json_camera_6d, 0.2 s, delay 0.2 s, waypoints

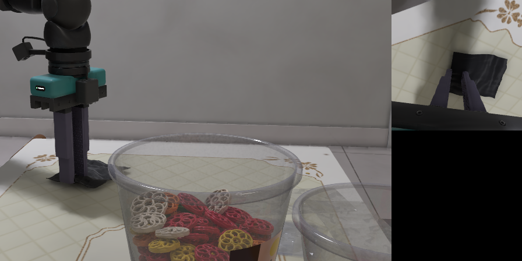R -201 69 915, -2 96 27, 47 -23 85, 22. Camera 736, 2 -96 -27
{"arm": {"position": [-0.201, 0.069, 0.915], "rotation": [-0.881, -0.143, 0.451, 0.472, -0.229, 0.851], "gripper": 0.022}}

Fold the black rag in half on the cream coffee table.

{"arm": {"position": [-0.201, 0.080, 0.919], "rotation": [-0.881, -0.143, 0.451, 0.472, -0.229, 0.851], "gripper": 0.022}}
